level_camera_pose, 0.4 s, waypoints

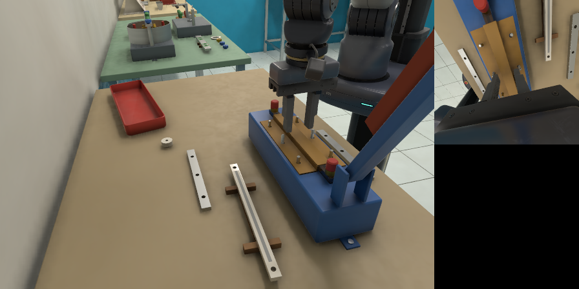R 143 287 513, 1 100 0, -98 1 -22, 34. Base. Camera 399, -3 54 84, 100 5 0
R536572378501600500402501478034 B500500500

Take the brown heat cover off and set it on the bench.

R536578378501600500402501478034
